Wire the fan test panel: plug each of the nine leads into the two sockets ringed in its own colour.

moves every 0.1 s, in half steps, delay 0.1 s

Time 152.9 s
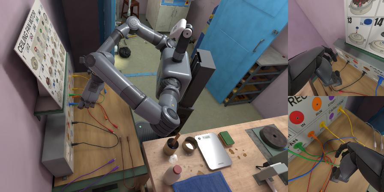C548 R455710430508582443452553570018t518522608i526570609m506544575r487540567e499619511 L457650367480596517516486598018t517478608i526430609m506456575r487460567e539622331

R544506452513450520500
R540510451513450522500
R538512450511452522500
R536516452508452523500
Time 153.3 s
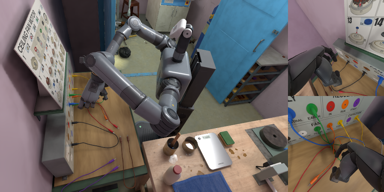C548 R464713420514589456422537550018t518522608i526570609m506544575r487540567e500616501 L457650366480596517516486598018t517478608i526430609m506456575r487460567e539622331

R533518453506450524500
R528522458504450524500
R522524463502452525500
R518528472498452524500
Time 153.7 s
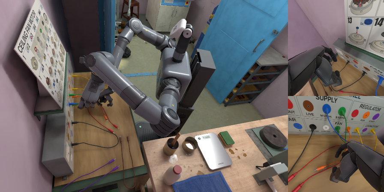C548 R470718411512593464403519517018t518522608i526570609m506544575r487540567e502615493 L457650366480596517516486598018t517478608i526430609m506456575r487460567e539622331

R514530479496452524500
R507526488497460520500
R504520493496470514500
R501512498498484508500
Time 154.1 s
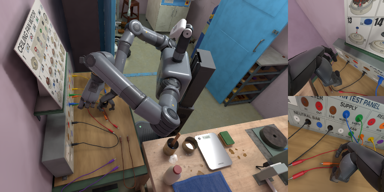C548 R472723408510593465401505487018t518522608i526570609m506544575r487540567e502616491 L457650366480596517516486598018t517478608i526430609m506456575r487460567e539622331

Re502498494
hold
hold
R487520488500502500500t500503500i500497500
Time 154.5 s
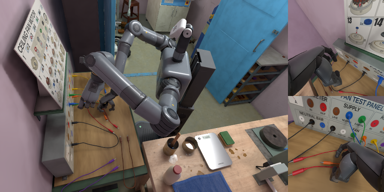C548 R472724408509593465401504485018t518522608i526570609m506544575r487540567e502616490 L457650366480596517516486598018t517478608i526430609m506456575r487460567e539621331

R475540479500504500500t500505500i500495500
R476542481i500495500
R484532491i500495500e486542496
R494524498499502502500t500502500i500495500e487536509
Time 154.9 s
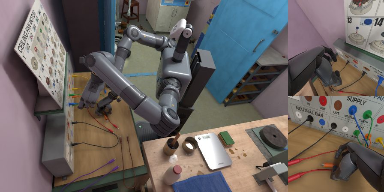C548 R467732404509593465401504486010t518527608i526564609m506544575r487540567e499624487 L457651366480596517516486598018t517478608i526430609m506456575r487460567e539621331

R499516502t500502500i500495500e489530510
R501508502t500503500i500495500
R501508502i499495500
R501508502t499503501i499495500
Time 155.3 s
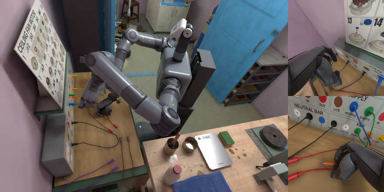C548 R468734404508593464401503487004t518530607i525558609m506544575r487540567e498628488 L457650367480596517516486598018t517478608i526430609m506456575r487460567e539621331

R501506502t499503501i500495500
R501506502500500500500t499503501i500495500
R501506502t499503500i500495499
R501506502t499504501i500495499
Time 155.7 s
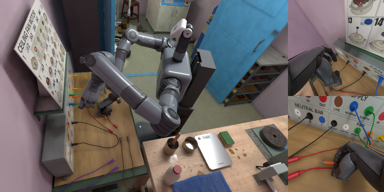C548 R469734405508593464401504487000t519533607i524552609m506544575r487540567e498628488 L457650367480596517516486598018t517478608i526430609m506456575r487460567e539621331

Rt499501500i500498499
R499504502t499505498i499494496m500500498r500501498
R499502502t500509496i499490493m500500497r500500497
R499492502t500511496i499489493m500500497r500500497
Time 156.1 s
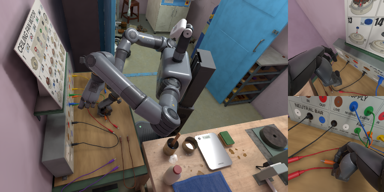C548 R469734404508593464401504487000t518533607i524551609m506544573r487540565e498628488 L457650366480596517516486598018t517478608i526430609m506456575r487460567e539621331

R499482504m500500497r500500497
R501472502m500500497r500500497
R502470501t502511496m500500497r500500497
R500478500m500500497r500500497
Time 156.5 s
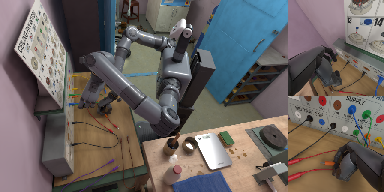C548 R468729405508593464401503487000t516535607i524549609m506544569r487540561e499624490 L457650367480596517516486598018t517478608i526430609m506456575r487460567e539621331

hold
Ri499490493m500500497r500501497
hold
Rt503510495m500500497
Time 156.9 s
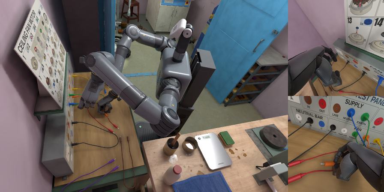C548 R468728405508593465401504487000t516535608i524550609m506544566r487541558e499623490 L457650366480596517516486598018t517478608i526430609m506456575r487460567e539621331

Rm500501498r500501499
hold
hold
R501478502500514492500
R506452510502528484500
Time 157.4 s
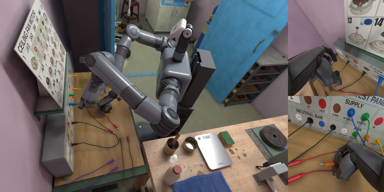C548 R469726405509593464401506491000t516535607i524550609m506545564r487542557e499622491 L457651366480596517516486598018t517478608i526430609m506456575r487460567e539621331

R510426523502538478500
R515410537498544475500
R513402551497548472500t502506498i499493496
R511404559495548472500t502504498i499495497m500499502r500500502
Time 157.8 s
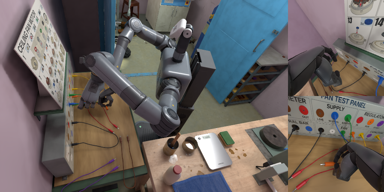C548 R471708412513591460405523522000t515535607i524550609m506545564r487542557e502612500 L457650366480596517516486598018t517478608i526430609m506456575r487460567e539621331

R505412568493550471500m500499504r500499503e523460577
R497420574489550472500
R484434576486552474500
R471452579486552474500m500500502r500500502
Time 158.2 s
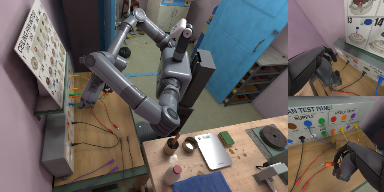C548 R470691427513585448426543552000t515535608i524550609m506544568r487541560e507606517 L457650366480596517516486598018t517478608i526430609m506456575r487460567e539621331

R457472575484552475500
R444490570481552478500
R432508562480552480500
R423520554478552482500e494532530
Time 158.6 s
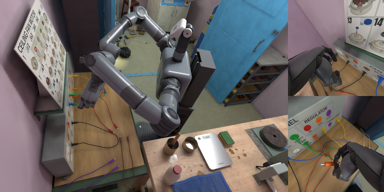C548 R458687441503575434459561568000t516535608i524550609m506544569r487541561e509611530 L457650367480596517516486598018t517478608i526430609m506456575r487460567e539621331

R416530542477552486500
R410538534476554488500
R409540521474552489500
R413536510475550493500
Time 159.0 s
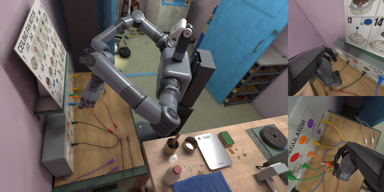C548 R439694448482563424494576564000t516535608i524550609m506544569r487541562e505620532 L457650367480596517516486598018t517478608i526430609m506456575r487460567e539621331

R430522500478544496500
R452510493484532498500t502506498i499494496
R477502494492518500500
Rt502507497i499493495m500500499r500500499
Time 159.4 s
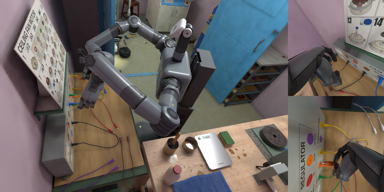C548 R427698448465554423510583554000t516535608i524550609m506544569r487541562e501626529 L457650366480596517516486598018t517478608i526430609m506456575r487460567e539621331

hold
Rt502508496i499492494m500500498r500501498
R496502499500500500500
R480516489500504500500t503509496i499491494m500500498r500501498
